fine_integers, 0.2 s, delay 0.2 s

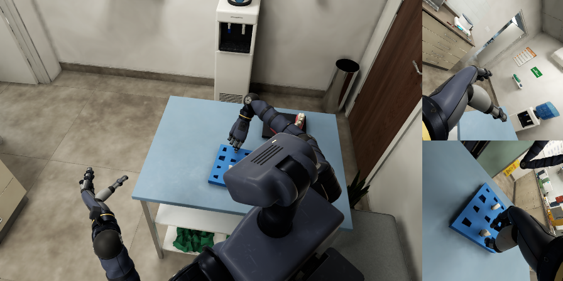R 524 -369 918, 19 13 -97, -56 83 0, 16, tips 15 25 124, 16 67 126, 6 43 74, -10 41 65, -22 39 60. L 510 217 1228, 58 -81 -5, -81 -58 5, 96, tips 15 12 123, 21 -106 124, 4 -106 125, -13 -107 122, -28 -104 102. Base. Camera -101 321 1997, 50 -43 -75, -64 -77 1
52430,-36938,91786,-8572,27929,966,1577,1521,2460,12410,1563,6749,12571,616,4325,7376,-1003,4065,6549,-2166,3867,5992,51030,21712,122839,17051,-8266,15810,9600,1506,1197,12309,2112,-10564,12424,397,-10617,12530,-1256,-10691,12154,-2815,-10436,10223,0,0,0

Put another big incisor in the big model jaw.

52360,-36849,89746,-8569,27930,967,784,1527,3011,12414,1568,6062,12532,611,4337,7399,-1008,4072,6509,-2140,3862,5996,51032,21711,122840,17049,-8266,15811,9600,1505,1196,12310,2112,-10563,12425,397,-10616,12531,-1257,-10692,12154,-2815,-10435,10223,7,-4,-1
